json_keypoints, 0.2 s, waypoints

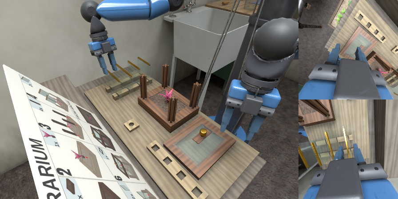R 532 -338 156, 1 29 -96, 100 -5 0, 33. L 464 185 188, 18 8 -98, 40 -92 0, 51. Base. Camera 809 249 540, -48 -57 -67, -76 65 -2
{"right": {"points": [530.5, -372.5, 271.2, 505.8, -336.4, 156.4, 558.6, -338.8, 156.4]}, "left": {"points": [443.1, 175.5, 306.1, 478.4, 152.0, 188.3, 450.2, 217.2, 188.3]}, "base": [0.0, 0.0, 0.000]}

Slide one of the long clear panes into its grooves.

{"right": {"points": [530.1, -371.6, 260.3, 505.3, -336.9, 145.1, 558.0, -339.3, 145.1]}, "left": {"points": [443.0, 175.3, 306.4, 478.3, 151.9, 188.6, 450.2, 217.1, 188.6]}, "base": [0.0, -0.1, 0.000]}
